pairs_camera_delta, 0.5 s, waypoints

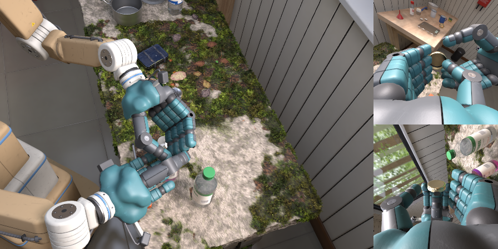R -44 98 845, 66 -34 66, -55 38 75, 75, tips 0 -52 180, 43 49 183, 14 49 183, -14 49 183, -43 49 183. L -35 56 878, 51 86 -5, -66 35 -67, 25, tips 0 31 181, 43 -21 184, 14 -21 184, -14 -21 184, -43 -21 184. Camera 1094, 7 -52 -85

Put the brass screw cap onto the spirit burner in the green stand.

R: position x=+13 y=-9 z=+12 grip=-11 thumb thumb_x=+0 thumb_y=+5 thumb_z=+0 index index_x=+0 index_y=-5 index_z=+0 middle middle_x=+0 middle_y=-5 middle_z=+0 ring ring_x=+0 ring_y=-5 ring_z=+0 little little_x=+0 little_y=-5 little_z=+0 | L: position x=+1 y=+0 z=+0 rotation rx=+0.0 ry=+0.1 rz=+0.0 grip=-15 thumb thumb_x=+0 thumb_y=-11 thumb_z=-3 index index_x=+0 index_y=+5 index_z=-2 middle middle_x=+0 middle_y=+5 middle_z=-2 ring ring_x=+0 ring_y=+5 ring_z=-2 little little_x=+0 little_y=+5 little_z=-2
